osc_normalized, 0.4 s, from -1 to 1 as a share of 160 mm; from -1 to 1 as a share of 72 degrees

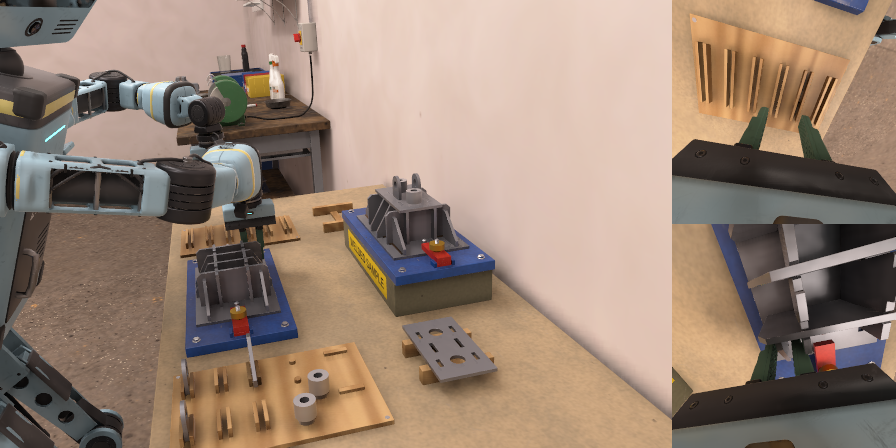R 483 100 45, 0 0 -100, -100 1 0, 20. L 426 381 130, 0 -1 -100, -100 -1 0, 43. Base. Camera 411 -1134 536, 20 92 -33, 97 -24 -7

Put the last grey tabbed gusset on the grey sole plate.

[0.003, -0.005, 0.336, 0.000, 0.000, 0.000, 0.63, 0.000, 0.000, 0.000, 0.000, 0.000, 0.000, 0.21, 0.000, 0.000, 0.000]
